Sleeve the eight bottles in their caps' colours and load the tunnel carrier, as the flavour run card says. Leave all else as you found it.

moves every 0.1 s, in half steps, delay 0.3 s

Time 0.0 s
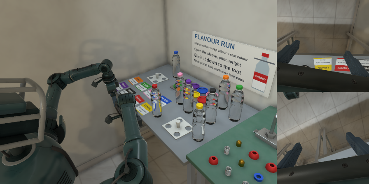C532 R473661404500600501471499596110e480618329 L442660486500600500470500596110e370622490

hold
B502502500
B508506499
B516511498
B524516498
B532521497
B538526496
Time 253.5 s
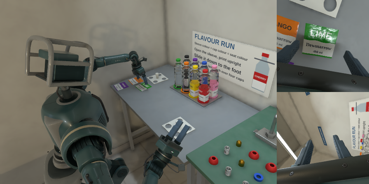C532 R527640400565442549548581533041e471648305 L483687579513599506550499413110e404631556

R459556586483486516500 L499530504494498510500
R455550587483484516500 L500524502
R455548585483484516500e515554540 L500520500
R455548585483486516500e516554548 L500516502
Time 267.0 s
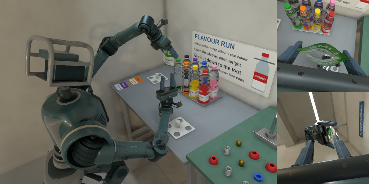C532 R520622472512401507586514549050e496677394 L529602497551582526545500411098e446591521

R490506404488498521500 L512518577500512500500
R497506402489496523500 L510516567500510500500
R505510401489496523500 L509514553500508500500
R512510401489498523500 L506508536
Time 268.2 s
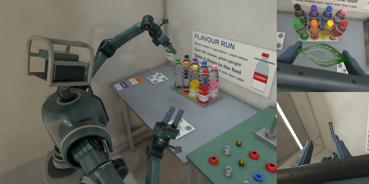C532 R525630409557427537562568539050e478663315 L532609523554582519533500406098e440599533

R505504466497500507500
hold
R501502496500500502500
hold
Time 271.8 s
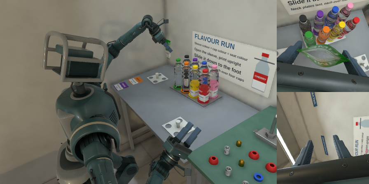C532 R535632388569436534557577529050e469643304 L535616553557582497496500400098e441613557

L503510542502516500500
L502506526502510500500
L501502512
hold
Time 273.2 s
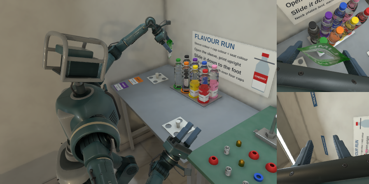C532 R536632388569436534557577529050e469644304 L541622563558581498478514403098e445614556

L534514476522500495500
L520514490514500497500
L512516497508500498500
L505516505
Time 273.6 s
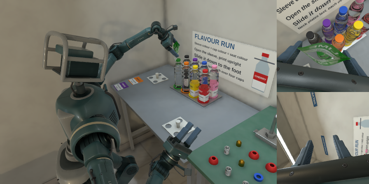C532 R536632388569436534557577529050e469643304 L550625557561578515479534408098e448613554

L504516507496500501495
L502516510488500503500
L502514510480500504500
L503512512473500506500
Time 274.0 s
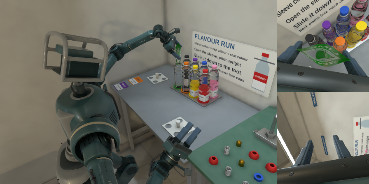C532 R536632388569436534557577529050e469643304 L552629557561577517479536409094e449615554

L503512514469500507500
L503512512469500507500
L502514510471500508500
L504518507478500505500
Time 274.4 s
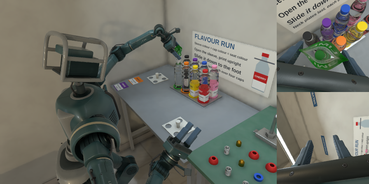C532 R536632388569436534557577529050e469643304 L552632560558581501478518404093e451616554

L501524506488500503494
L501528504
L500530502498500502490
L498532500501500506500
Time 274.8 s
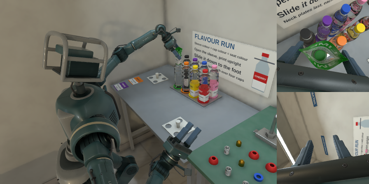C532 R536632388569436534557577529050e469643304 L553636562555583488478501403089e455618552

L498536500502500510492
L498536500503500516500
L498538500507500523500
L496538501508500527500
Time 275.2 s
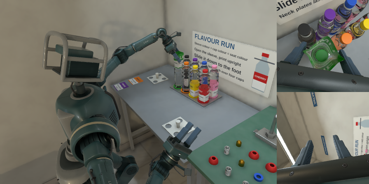C532 R535632388569436534557577529050e469643304 L552643562552585488478500403071e455620552

L496538501506500527497
L496536501505500523500
L496532501506500519500
L498524500505500513500
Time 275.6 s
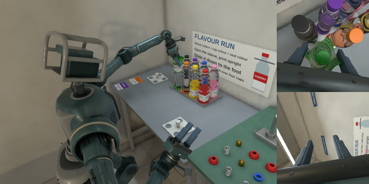C532 R536632388569436534557577529050e469643304 L552652562535593491477499403068e463619546

L500516500502500508522
L498508500501498504500
hold
hold
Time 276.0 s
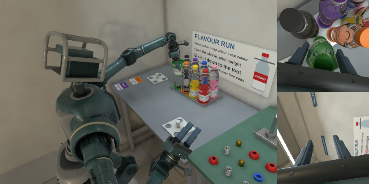C532 R536632388569436534557577529050e469643304 L551657562524597494477500403069e469620541

hold
hold
hold
hold
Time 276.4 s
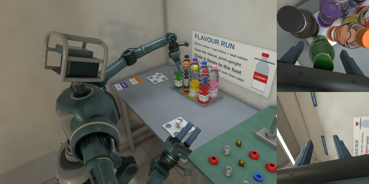C532 R536632388569436534557577529050e469643304 L551658562524597495478500402090e469620541

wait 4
L498492500
L496480501
L488462503
L480450504
L469442509
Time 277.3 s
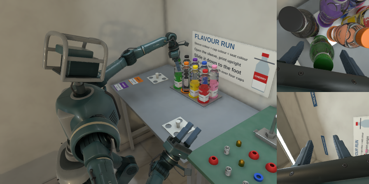C532 R536632388569436534557577529050e469643304 L551655563524597494478500402090e469619541

L460444513
L453464520500496500500
L450490525500490500520
L451514527500488500500
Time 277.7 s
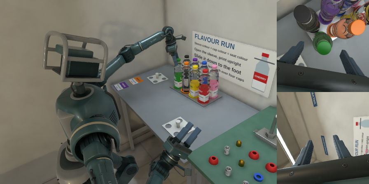C532 R536632388569436534557577529050e469643304 L544644564524597495478500402090e464614544

L455528528500488500500
L466530522500490500500
L479524515500494500500
L489512506
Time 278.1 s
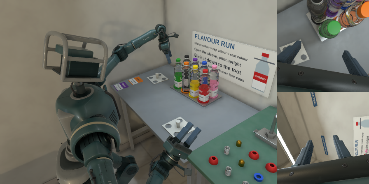C532 R535632388569436534557577529050e469643304 L534645570525597497486500401110e452617553

hold
hold
B499500501
B495497510
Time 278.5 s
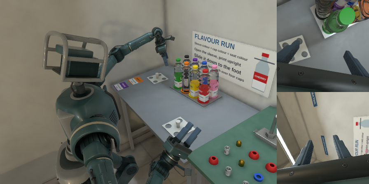C532 R536632388569436534557577529050e469643304 L531648572525597498489500401110e448619556

B486491527
L498498500500498500500 B477485544
B471481555
L500498500500500500500 B469480559
B471481557
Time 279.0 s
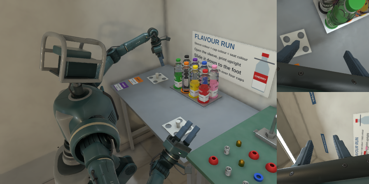C532 R534632392566436539555577533050e474644303 L515648575525597499497500400110e434619553

L500500498 B476484547
B484490531
B494496513
hold
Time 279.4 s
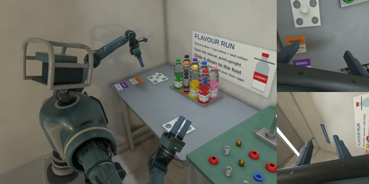C532 R528632401559436549549577542050e484644303 L479648578525597504514500401110e403619543

hold
hold
hold
hold
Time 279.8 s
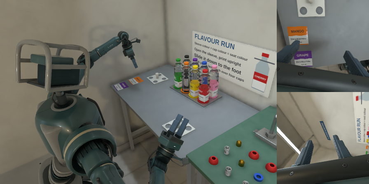C532 R528632402558436551548577543050e485644304 L475648578524597504516500401110e400619541

L492508502500498500500
L483516506500496500500
L470530511500492500500
L458542515500488500500
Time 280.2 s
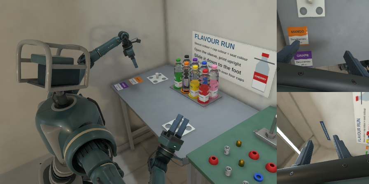C532 R528632402558436550548577543050e485643304 L474649578524597504516500401110e399619541

L445552520500484498500
L437558522500482498500
L435562522500482500500
L435564522500482500500
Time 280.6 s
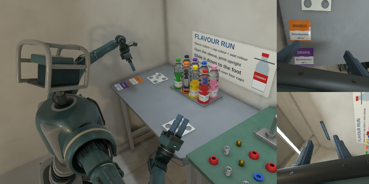C532 R528632402558436551548577543050e485643304 L466657581524597507525500403110e389624543

L435562522500482500500
L437560520500482500500
L443554518500484500500
L452546516500486498500
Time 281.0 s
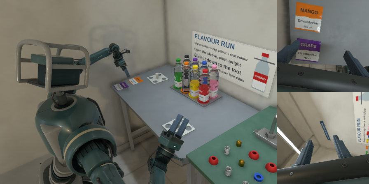C532 R528632402558436551548577543050e485643304 L451671586524597510538500408110e375629543

L468532511498490498500
L479520507498494500500
L488510503
hold
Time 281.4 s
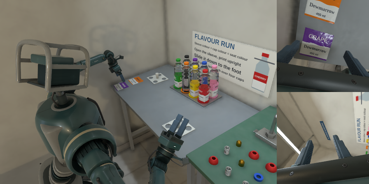C532 R528632402558436551548577543050e485643304 L441681589523597512548500412110e366632541

L500500500
hold
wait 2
L502500500
hold
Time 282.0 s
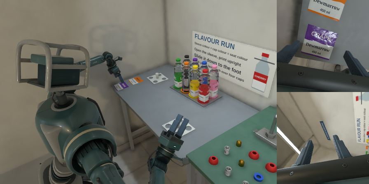C532 R528632402558436551548577543050e485643304 L439682590523597512548500413110e365632541

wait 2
R494510511498498502500 L500506502499502504500
R487524523495498505481 L501516504496504509500
R478542542491496508500 L499530506491506516500
R472554559488492509500 L498540509489508523500
R464560571484490512500 L500542508487508523500
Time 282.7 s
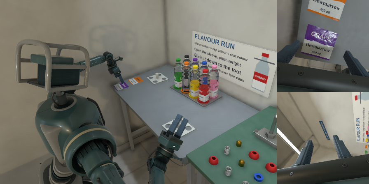C532 R526634405558438552546578542045e486646304 L439684590520597510547500412110e367632542

R459558576485492514500 L499538506490508521500
R456550581485492514500 L499532504495506513500
R455546585484490512500 L498528502497502507500
R455540585484490512500e511566561 L498522502498500502500
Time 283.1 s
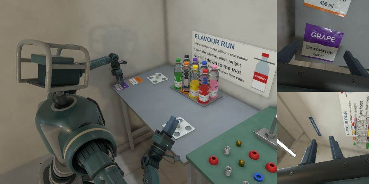C532 R519647419560449561537586536031e488661311 L439692592504600501542499409110e380634544

R455536587485490514500e513562569 L500518500
R453534588483490514500e508560576 L502514500
R451534588482492512500e503558581 L500510500
R453534586484492512500e502550584
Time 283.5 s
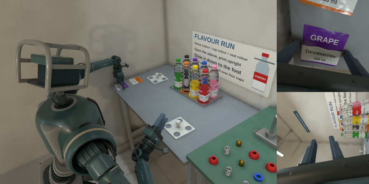C532 R509656438560462571526593527031e490677325 L439698592501600499541499409110e382635544

R453538588485490514500e500544586 L500508500498500500482
R455544587485490514500e496538585
R456548583483492514500e493532581
R456554579483492514500e488526576
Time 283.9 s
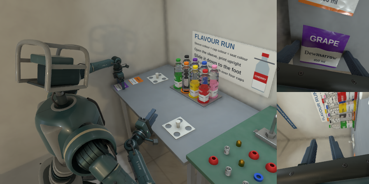C532 R498664458558477578515597517031e490689344 L439698592500600500541500409108e383635544

R459558574484490512500e486522567 L503506493
R466562562488492511500e484516550 L506506489e500496500
R474564551490494508500 L512506479
R486560532493496506500 L523506466
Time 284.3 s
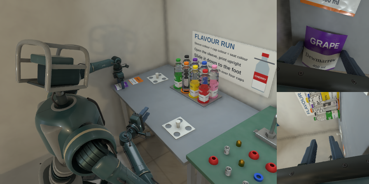C532 R489675475554493584505600506031e487695361 L439698593500600500541500409092e383635544

R495554513 L533506454498498498500
R499542506498498502500 L543506442498496498500
R501526504 L545506435498494500500
R502514502 L548506430498492500500
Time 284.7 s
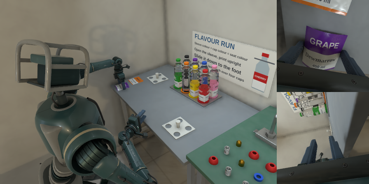C532 R485688483552499586501600501031e483698366 L443698587501600500542500409093e382635544

L545506433498490498500
L546506431498488498500
L546506429498488500500
L546508431498486500500
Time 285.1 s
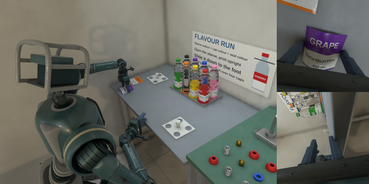C532 R485691483551499586500600501030e482698365 L452698574501600500548500412093e384635544

L543508433498484498500e529496500
L543508433498484498500
L544508429498484500500
L542508430498482500500
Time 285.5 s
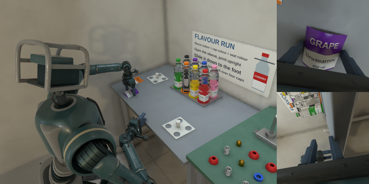C532 R485691483551500586500600501030e482699365 L462698560501600500557500418092e389635544

L544508429498482498500
L543508432498482498500
L542508430498482500500
L540508430498482500500
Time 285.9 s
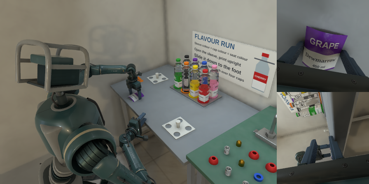C532 R485691483551500586500600501030e482699365 L471698545501600500568500426093e396635543

L540508430500484498500
L538508430500484498500
L538508428498486500500
L538508422498488500500e553500480
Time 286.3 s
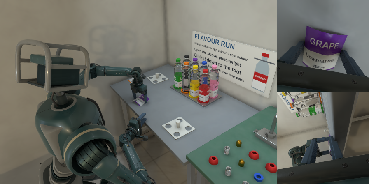C532 R485691483551500586500600500030e482699365 L480698531501600500577499436091e406635541

L535508425498488500497e551500479
L531508424498490500500e545498480
L527508425500492498500e544504478
L518508422500494500503
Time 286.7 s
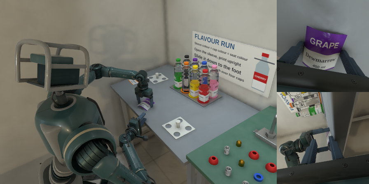C532 R485691483551500586500600500030e482698365 L488698516501600500583499444088e416635537

L508508423498496500500
L496508433
L484508434
L475508442
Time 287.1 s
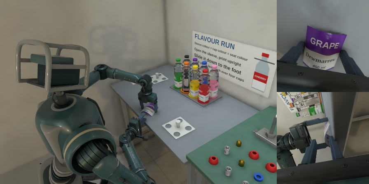C532 R485691483551500586500600500030e482698365 L492698501502600501586499449090e424635533

L471508449
L472508457
L476508464
L482508473
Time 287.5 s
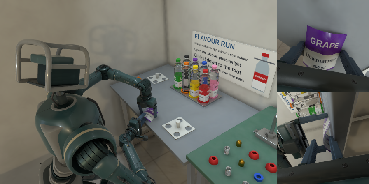C532 R485691483551500586500600500030e482698365 L488698490502600501585499448089e427635532

L488508482
L492508490
hold
hold
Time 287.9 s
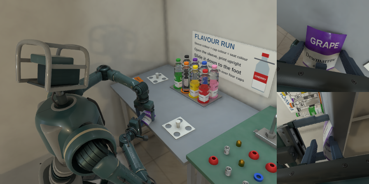C532 R485691483551500586500600500030e482698365 L485698484502600501586499448089e427636531

hold
R503504497498502500477
R505504497 L497508497498500500521
hold
hold
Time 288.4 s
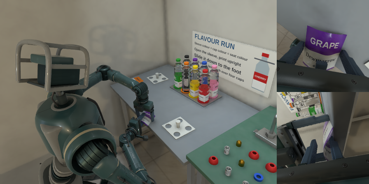C532 R485691483551500586500600500030e482698365 L485698484502600501586499448089e427636531

L495508503
hold
hold
R500496500 L497502507
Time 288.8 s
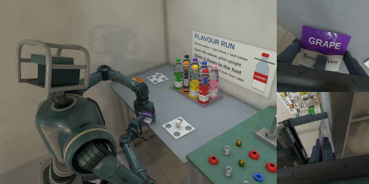C532 R486692483552500585500600500004e482698365 L485698483502600500585499448109e428636531

R502480502507502494500 L500484510505500503500
R506460501514502491500 L507462513509502502500
R508448500516502490500 L512448508510504498500
R510442500518504488500e508496510 L513448503507504496500
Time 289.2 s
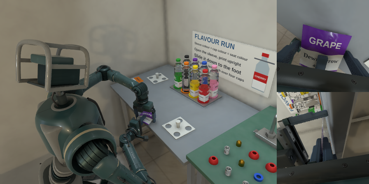C532 R486691483552500585500600500004e482699365 L484698483502600499586498448110e427635531

R513438501520504488500e509494514 L515444503507504494500
R515436501522504487500e509494514 L515440505509504494500
R516432501523504485500 L517434503509504494500
R518430500523506483500 L519430502509504494500e511454485
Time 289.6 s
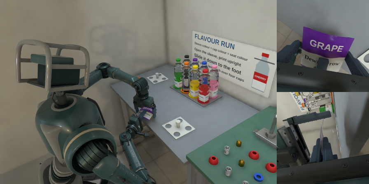C532 R487679483553484583509599513004e483698367 L487687484504600505584500446110e429629530

R518426500523506483500 L521426502509504494500
R518426500525504482500 L520424500509504494500
R522428499525504482500 L522426499511506494500
R522428499525506482500 L522428499511506494500
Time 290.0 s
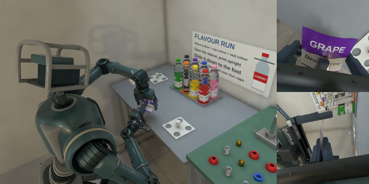C532 R491666483553467578519594527004e485697370 L490674485508599511583500444110e430622528

R522428499524506480500e524476527 L524430499510506492500
R522432499524504480500 L524434499509506492500
R524436499526504480500 L524436499509504492500
R524440499526506480500 L526438498510504492500
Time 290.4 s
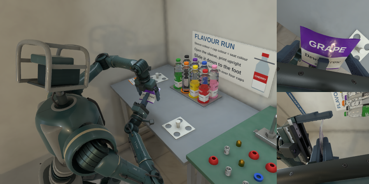C532 R496647483550443566534582545004e490692376 L496656485514597519580500440110e433611523

R524442499524506478500 L526444498510506492500e504456472
R526444496524506478500 L527448500510506492500e498450472
R526450496524506478500 L527452500510506492500e501462475
R526456496524506478500 L526456498509506492500e505474476
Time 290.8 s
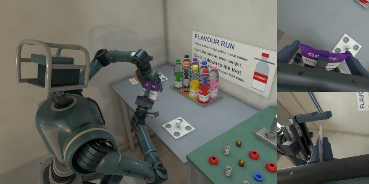C532 R501633483542425551548566558004e494687383 L501642485521594525578500437110e435603518

R524462499522504481500 L526462498509504492500
R522466499522504481500 L526466498509504492500
R524470497521504481500 L526470498509506492500
R522476497521504481500 L526476498509506492500
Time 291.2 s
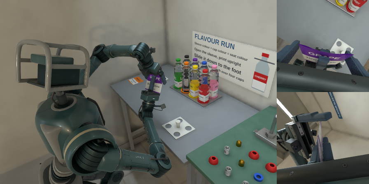C532 R506623482531412536559548565004e498681388 L506632485527591531575500434110e435597514

R520480498519504482500 L524482499509504492500
R520484498517504482500 L523484501507504492500
R520488496517504482500 L522488499507504492500
R518492496515504484507 L521494502507504492500
